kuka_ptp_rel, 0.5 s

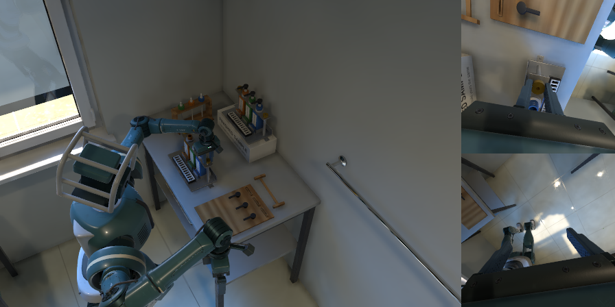R joints -9 134 36 95 -43 103 -151, 362 -316 472, 0 0 -100, 0 -100 0, 110. L joints 44 73 -37 103 -101 101 133, 414 425 160, 0 1 -100, -94 -34 0, 24. Torso joints 406. Base. Camera 282 -953 1640, 12 68 -72, 99 -16 1

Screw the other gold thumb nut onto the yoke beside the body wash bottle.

R: PTP_REL {A1 -0.08, A2 0.05, A3 0.01, A4 -0.06, A5 0.00, A6 -0.02, A7 -0.03}
L: PTP_REL {A1 -1.07, A2 -0.01, A3 -0.44, A4 -0.15, A5 -0.53, A6 -1.42, A7 -0.12}
L: GRIP(14.1)
